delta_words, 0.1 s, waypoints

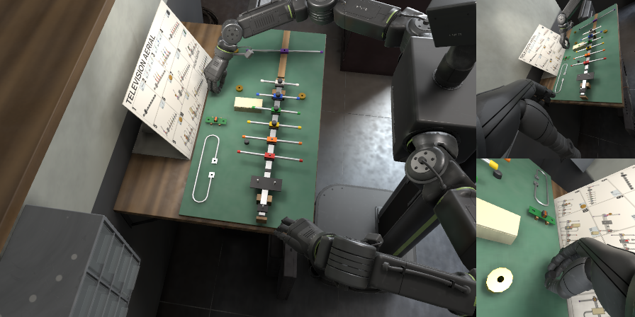R -93 1097 916, 0 100 0, -63 0 -78, 10, tips 13 29 103, 20 52 105, 5 51 104, -9 34 53, -18 33 48. L 118 820 266, 0 100 0, 58 0 -82, 81, tips 13 10 103, 18 -89 104, 3 -90 105, -11 -90 102, -24 -88 86. Base. Camera 1122, -2 87 50, 100 2 0

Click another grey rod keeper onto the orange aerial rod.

R right 16 up 47 near 22 tipaway 0 close 10t501508498i500495499m500497499r500500497l500500497 L near 1 B501500500
